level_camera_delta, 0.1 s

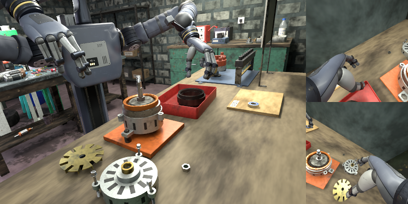R -205 81 456, 9 99 10, 79 -1 -62, 94, tips 15 -8 124, 23 101 125, 6 101 125, -10 40 66, -21 39 60. L 141 174 658, -20 94 -27, -71 5 70, 55, tips 15 -12 124, 24 -83 126, 6 -82 125, -10 -40 66, -22 -39 60. Camera 345, -3 37 93, 100 9 0

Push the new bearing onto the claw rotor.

R486496490495499505501t500500500i500501500m500500500r500500499l501500499 L528511505503505496501t500500500i500500500m500500500r500500500l500500500
